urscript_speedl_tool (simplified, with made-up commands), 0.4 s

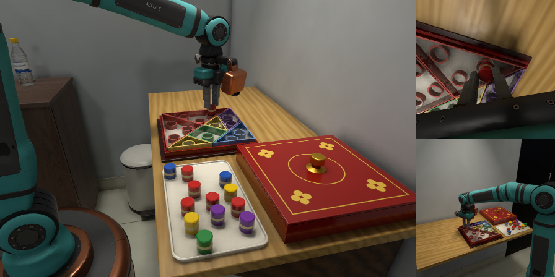R 10 302 828, 0 100 0, 74 0 67, 26. Camera 366, 0 46 89, 100 0 0

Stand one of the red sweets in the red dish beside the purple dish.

speedl(in_tool([0.001, -0.001, 0.027, 0.00, 0.00, 0.00]), a=5)
rq_move(201)
